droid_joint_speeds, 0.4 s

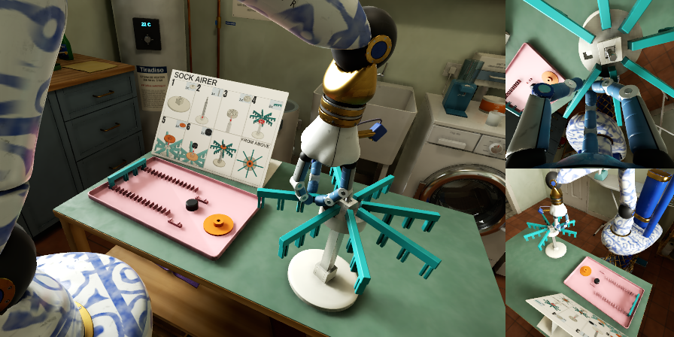R joints -9 19 -34 97 18 67 109, 490 -113 222, 4 9 -100, -76 -64 -9, 13, tips 0 -21 146, 11 7 144, -8 7 146. Torso joints 520. Camera 128 -316 514, 61 60 -53, 73 -68 8

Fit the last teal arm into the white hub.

[-0.13, -0.20, 0.16, -0.06, -0.20, 0.26, -0.44, 0.83, 0.000, 0.006, 0.002, 0.004, 0.001, 0.001, -0.008, 0.000, 0.001, 0.000]
